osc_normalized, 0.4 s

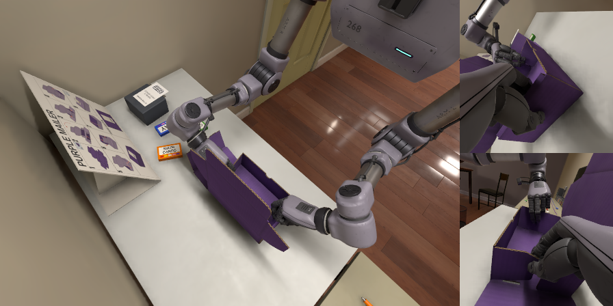R 400 -116 56, -32 33 -89, 18 94 29, 0, tips 15 40 124, 21 53 125, 5 54 125, -12 43 56, -28 40 50. L 392 104 50, 34 -15 -93, 3 99 -15, 9, tips 14 -37 123, 22 -62 124, 5 -61 123, -12 -43 56, -28 -40 51. Base. Camera 663 133 746, -38 -37 -85, -75 67 4

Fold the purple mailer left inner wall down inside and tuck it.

[0.000, 0.000, 0.000, 0.000, 0.000, 0.000, 1.00, 0.000, 0.000, 0.000, 0.000, 0.000, 0.000, 0.000, 0.000, 0.000, 0.000, 0.000, 0.000, 0.000, 0.000, 0.000, 0.002, -0.010, 0.025, -0.162, -0.001, -0.052, 1.00, -0.006, 0.058, 0.034, 0.007, -0.036, 0.016, 0.000, -0.035, 0.017, -0.001, 0.013, 0.050, 0.005, 0.013, 0.044, 0.000, 0.000, 0.000]
